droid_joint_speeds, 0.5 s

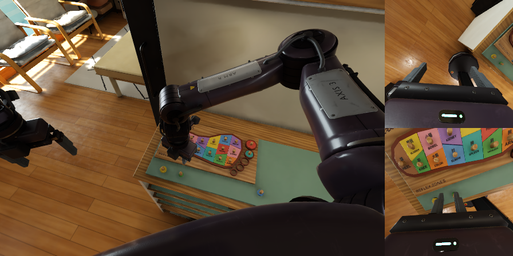R joints 91 23 -112 105 -69 -4 40, 408 -60 88, 0 0 -100, -75 -66 0, 25. L joints 137 55 -136 115 -74 20 143, 435 289 255, 0 0 -100, 0 -100 0, 110. Torso joints 796. Base. Camera 126 -19 677, 56 -17 -81, -29 -96 0

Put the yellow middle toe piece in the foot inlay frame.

[-0.06, -0.47, -0.02, -0.39, 0.04, 0.08, -0.48, 0.77, 0.00, 0.00, 0.00, 0.00, 0.00, 0.00, 0.01, 0.00, 0.000, 0.000, 0.000, 0.000]
